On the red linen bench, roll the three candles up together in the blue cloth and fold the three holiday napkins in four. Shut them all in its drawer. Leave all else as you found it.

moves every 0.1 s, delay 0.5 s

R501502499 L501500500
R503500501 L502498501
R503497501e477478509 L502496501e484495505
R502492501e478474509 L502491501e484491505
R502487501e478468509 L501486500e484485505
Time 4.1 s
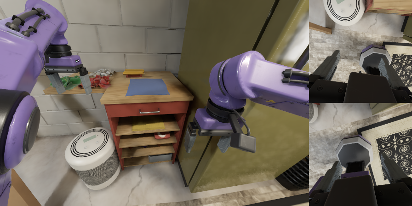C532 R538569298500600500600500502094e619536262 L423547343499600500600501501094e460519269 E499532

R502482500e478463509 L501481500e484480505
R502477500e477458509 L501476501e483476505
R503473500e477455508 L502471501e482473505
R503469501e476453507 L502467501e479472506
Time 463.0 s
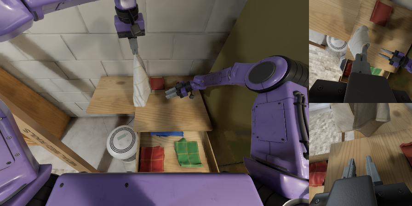C554 R518632362415553500500500600027e576544303 L477560364500598521598497517002e435513280 E500554

hold
hold
hold
hold
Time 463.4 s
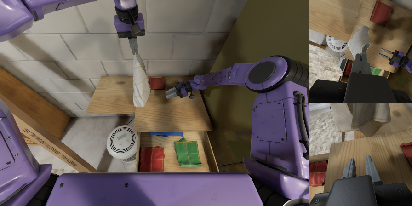C554 R518632362415553500500500600027e576544303 L477560364500598521598497517002e435513280 E500554

hold
hold
hold
hold
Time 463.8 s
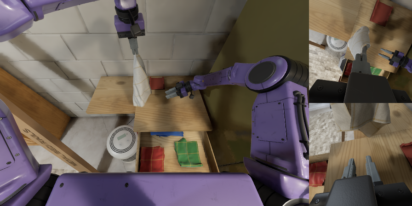C554 R518632362415553500500500600027e576544303 L477560364500598521598497517002e435513280 E500554

hold
hold
hold
hold
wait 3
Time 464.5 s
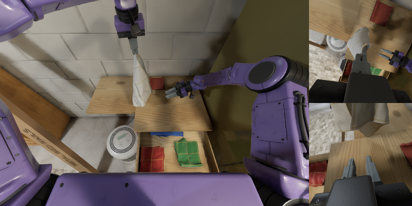C554 R518632362415553500500500600027e576544303 L477560364500598521598497517002e435513280 E500554

hold
hold
R498498501500501501500 L500500500500497499500
R497496502500502501500 L500500500500493498500
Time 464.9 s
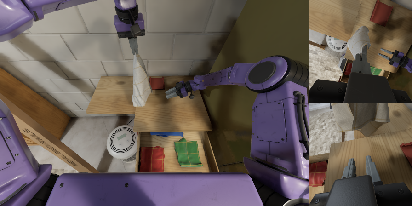C554 R518632362415553500500500600027e576544303 L477560364500598521598497517002e435513280 E500554

R495495503500503502500 L500500500500489497500
R494493504500504502500 L500499499500486497500
R492492505500505503500 L500499499500483497500e503499499
R491491506500505503500 L500500500500481496500
R491491506501505503500 L500500500500480496500
R490490506501506503500 L500500500500479495500
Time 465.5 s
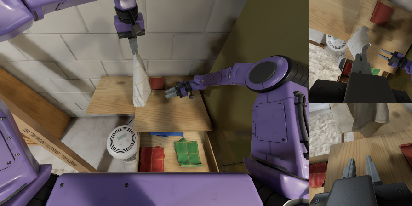C554 R518631363415552501501500600027e577544303 L477560364500598521597495523002e435513280 E500554

R490490506501506503500 L500500500500479495500
R490490506500506504500 L500500499500479495500
R491490506500506504500 L501500499500480496500
R491491506500505503500 L500500500500480496500
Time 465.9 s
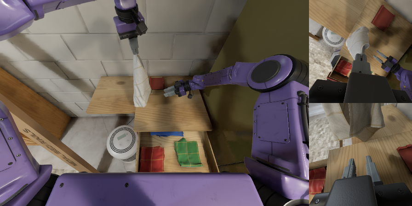C554 R515628365413549506507500600027e577543303 L477560364500598521590491543002e436512279 E500554

R492492506500505503500 L501500500500482496500
R493493505500504502500 L500499500500484497500
R494494504500504502500 L500499500500487497500
R495495503 L499499500500490498500
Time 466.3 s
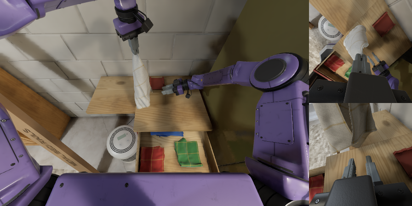C554 R511625367412546512514500599027e578542302 L477560364500598521576486563002e438511278 E500554

R497497501501502501500 L500500500
hold
L500500500500499500500
R500499500
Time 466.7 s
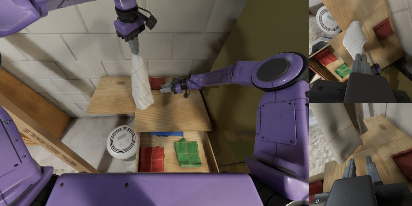C554 R509623369411543517519500598027e578541301 L477559364500598521562484577002e441511277 E500554

hold
hold
R500500500
hold
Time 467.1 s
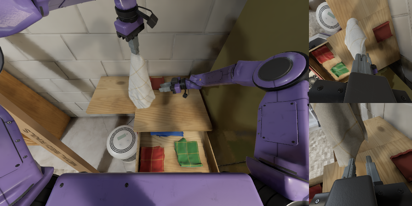C554 R508622369411542519521500598027e578541301 L477560364500598521558483580002e441511277 E500554

hold
hold
hold
hold
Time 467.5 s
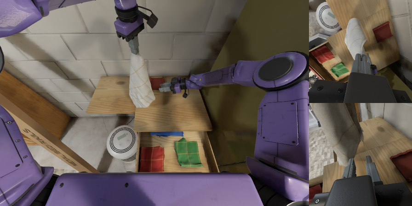C554 R508622369411542519521500598027e578541301 L477559364500598521557483580002e441511277 E500554

hold
hold
hold
hold
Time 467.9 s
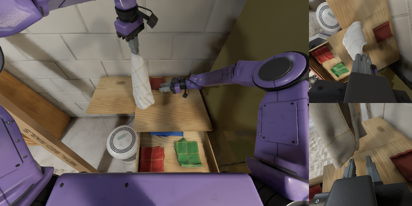C554 R508622369411542519521500598027e578541301 L477559364500598521557483580002e441511277 E500554

hold
hold
hold
hold
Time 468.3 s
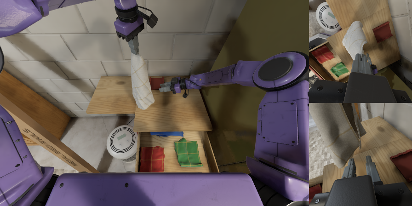C554 R508622369411542519521500598027e578541301 L477559364500598521557483580002e441511277 E500554

hold
hold
hold
hold
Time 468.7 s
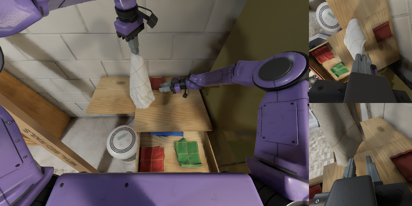C554 R508622369411542519521500598027e578541301 L477559364500598521557483580002e441511277 E500554

hold
hold
hold
hold
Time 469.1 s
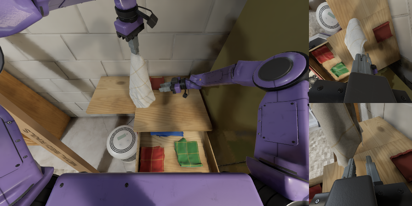C554 R508622369411542519521500598027e578541301 L477559364500598521557483580002e441511277 E500554

hold
hold
hold
hold
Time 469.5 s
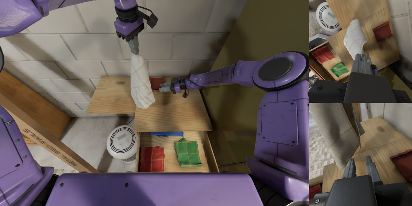C554 R508622369411542519521500598027e578541301 L477559364500598521557483580002e441511277 E500554

hold
hold
hold
hold
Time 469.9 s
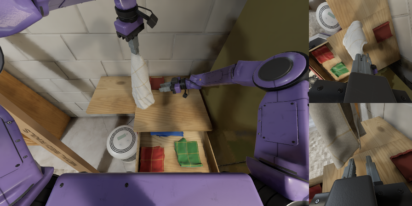C554 R508622369411542519521500598027e578541301 L477559364500598521557483580002e441511277 E500554

hold
hold
hold
hold
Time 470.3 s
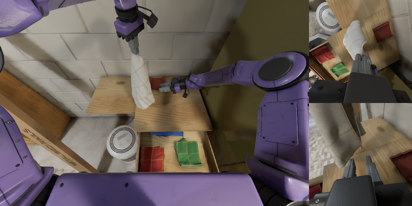C554 R508622369411542519521500598027e578541301 L477559364500598521557483580002e441511277 E500554

hold
hold
hold
hold
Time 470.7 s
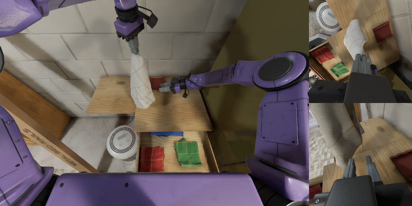C554 R508622369411542519521500598027e578541301 L477559364500598521557483580002e441511277 E500554

hold
hold
hold
hold
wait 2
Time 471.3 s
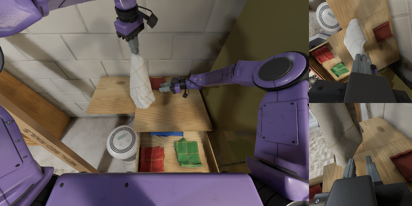C554 R508622369411542519521500598027e578541301 L477559364500598521557483580002e441511277 E500554

hold
hold
hold
hold
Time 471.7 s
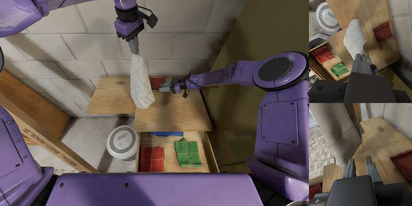C554 R508622369411542519521500598027e578541301 L477559364500598521557483580002e441511277 E500554

hold
hold
R496501500500500502497
R492501501500500503500
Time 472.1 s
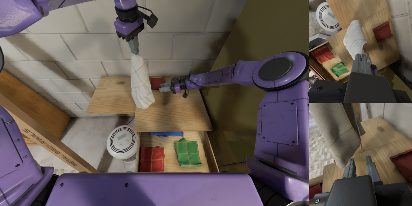C554 R508622369411542519521500598027e578541301 L477559364500598521557483580002e441511277 E500554

R487503502501501505500
R484503503501501507500
R482504503501501507500
R483503503502501507497e497516507
R485503503502501506500e496513506
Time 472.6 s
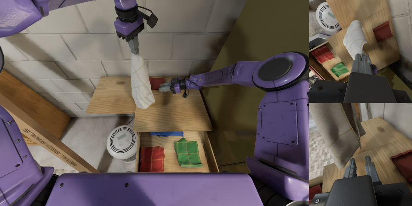C554 R507622369411541519521500598024e578541301 L477559364500598521557483580002e441511277 E500554

R488502502501501505500
R492501501
R496500500500500502500
hold
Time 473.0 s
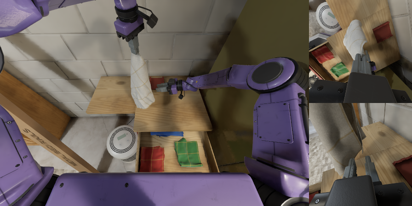C554 R502623370408535520521500598020e578546303 L477559364500598521557483580002e441511277 E500554

hold
hold
R496500504500501500500
R492499507501502500500
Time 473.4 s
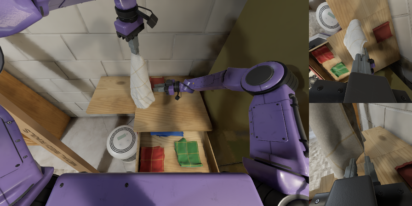C554 R498624371407530521522500597021e577550305 L477560364500598521557483580002e441511277 E500554

R488499510501503500500
R486499511501503500500
R485499510
R484500507
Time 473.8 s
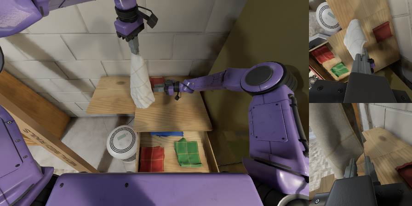C554 R498624371407529521522501598021e577550305 L477560364500598521557483580002e441511277 E500554

R485501505
R485502504
R487501504
R489501502
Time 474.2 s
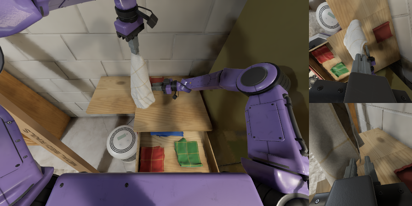C554 R493624375407529524525500597021e574552306 L477560364500598521557483580002e441511277 E500554

R494501502
hold
hold
hold
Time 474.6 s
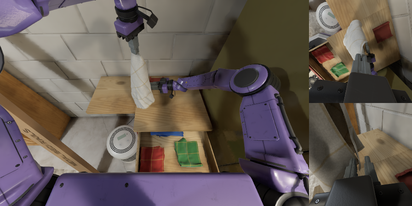C554 R488624376407529524525500597021e571554308 L477560364500598521557483580002e441511277 E500554

hold
hold
hold
hold
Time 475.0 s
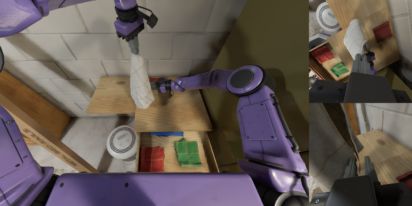C554 R487624377407529524525500597021e570554308 L477560364500598521557483580002e441511277 E500554

hold
hold
hold
hold
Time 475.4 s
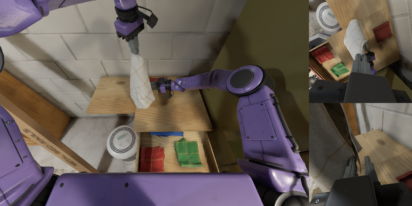C554 R487624377407529525525500597021e570554308 L477560364500598521557483580002e441511277 E500554

hold
hold
hold
hold
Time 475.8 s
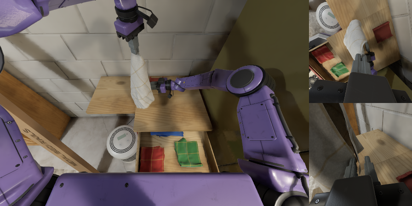C554 R487624377407529525526500597021e570554308 L477560364500598521557483580002e441511277 E500554

R498501499
R496501499500500500492
R496501499
R497500498500500500496
R499500498
R500500498500500500497
hold
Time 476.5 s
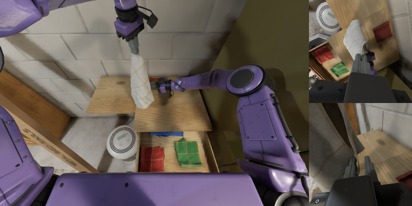C554 R486624377407529525526500597016e570554308 L477560364500598521557483580002e441511277 E500554

R500500499500500500506
hold
R500500500500500500494
hold
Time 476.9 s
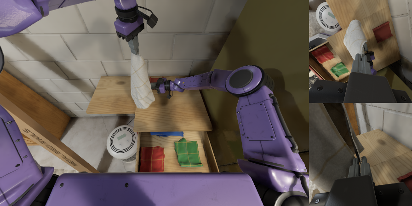C554 R485625376407529525526500597002e569554308 L477560364500598521557483580002e441511277 E500554

hold
hold
hold
hold
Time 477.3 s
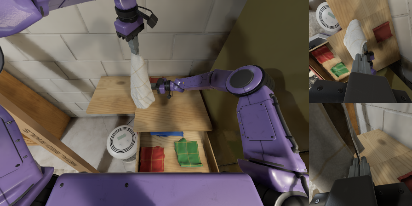C554 R485625376407529525526500597006e569554308 L477560364500598521557483580002e441511277 E500554

hold
hold
hold
hold
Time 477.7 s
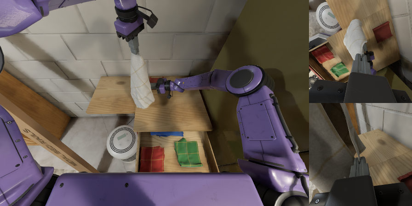C554 R485625376407529525526500597002e569554308 L477560364500598521557483580002e441511277 E500554

hold
hold
hold
Re505503500
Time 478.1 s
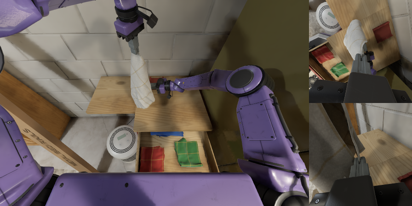C554 R485625376407529525526500597002e569554308 L477560364500598521557483580002e441511277 E500554

Re515510500
R500500499e523517500
Re527520498
R501499500e525522498
Re523522497
Re520522497
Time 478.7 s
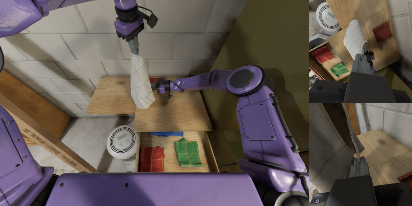C554 R485625376407529525526500597002e570555308 L477560364500598521557483580002e441511277 E500554

R504498501500500499500e515513497 L500500500500503500500
R509497501500500498500e512503496 L499500501500506501500
R514495501500499496500 L499500501500511502500
R518494501500498495500 L498499502500515503500
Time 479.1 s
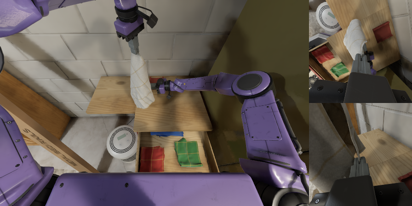C554 R485625376407529525526500597002e579562307 L477559364500598521557483580002e441511277 E500554

R521492501499497494500 L498499503500518503500
R524492502499497493500 L497499504500520503500
R526491502499497492500 L498500504500521503500
R527491502500498492500 L498500504501522503500e489504507
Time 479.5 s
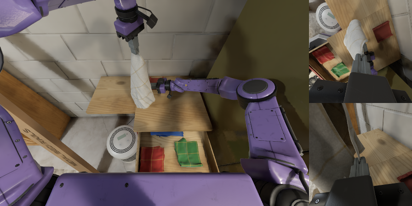C554 R486624376408530525526500597002e583566307 L477560364500598521560483578002e441511277 E500554

R526490502500498492500 L498500504501522503500e488504507
R525490501499497492500 L498500503501522503500
R523489502499497492500 L498500503501522502500
R522489502499497491500 L498500504501522502500
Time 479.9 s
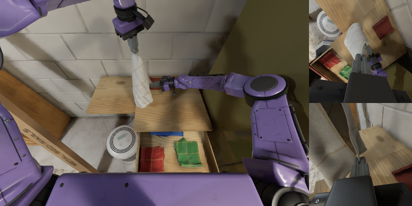C554 R493622377409536522523499597002e585560305 L476559365501598521574486566002e439512279 E500554

R522489501500498491500 L499500504502521501500
R522488501500498490500 L499500504502521501500
R522487501500498490500 L500500503502521501500
R521486501500497490500 L500501503502522501500
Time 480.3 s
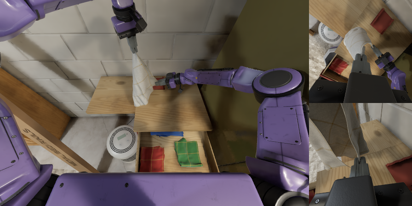C554 R503618377413545519520497598002e586551303 L476559367503598521590488541002e434513281 E500554

R521486501501497490500 L500502504503522501500
R521486501501498490500 L500502504503522500500
R520486501501498489500 L500502504503522500500
R520486500501498489500 L500502504503522500500e486509507
